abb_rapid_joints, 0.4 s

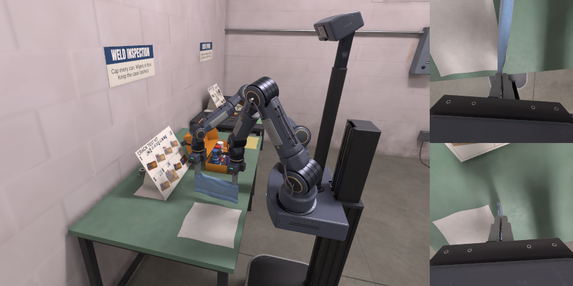R joints -15 58 12 75 -33 60 53, 540 -9 157, 0 0 -100, -19 -98 0, 2. L joints -32 38 1 120 -30 37 48, 336 33 157, 0 1 -100, -19 -98 0, 2. Torso joints 593. Base. Camera 189 1030 804, 22 -89 -40, -97 -25 2
T_ROB_R: MoveAbsJ [-15.2,58.1,11.7,75.2,-33.2,59.7,53.3], vmax, fine, tool0;
T_ROB_R: g_MoveTo 2.0;
T_ROB_L: MoveAbsJ [-31.6,38.0,0.6,120.2,-30.0,36.9,47.6], vmax, fine, tool0;
T_ROB_L: g_MoveTo 2.0;
Set_torso [592.8];
Set_base [0.0,0.0,0.0];

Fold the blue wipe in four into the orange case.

T_ROB_R: MoveAbsJ [-17.1,60.6,13.3,72.5,-34.2,61.4,48.2], vmax, fine, tool0;
T_ROB_R: g_MoveTo 2.9;
T_ROB_L: MoveAbsJ [-34.2,37.9,-1.4,121.1,-28.0,35.8,54.9], vmax, fine, tool0;
T_ROB_L: g_MoveTo 2.6;
Set_base [0.1,0.1,0.0];
